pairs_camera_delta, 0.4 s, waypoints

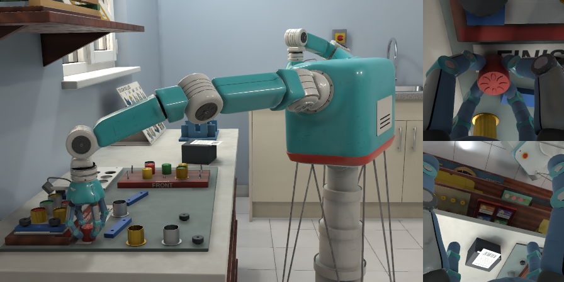R 330 -189 1902, 2 98 20, -53 18 -83, 126, tips 0 -73 123, 72 0 123, 0 72 123, -72 0 123. L -288 211 1129, 2 98 20, -67 -14 73, 27, tips 0 21 122, 20 0 123, 0 -19 122, -20 0 122. Base. Camera 457, -2 -98 -20

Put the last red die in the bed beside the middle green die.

R: position x=+0 y=+0 z=+0 | L: position x=-1 y=-41 z=+2 rotation rx=-0.3 ry=+0.5 rz=+0.1 grip=-14 thumb thumb_x=+0 thumb_y=-9 thumb_z=-3 index index_x=-13 index_y=+0 index_z=-5 middle middle_x=+0 middle_y=+12 middle_z=-5 ring ring_x=+12 ring_y=+0 ring_z=-5 | base forward=+0 left=+0 turn_left=+0.0
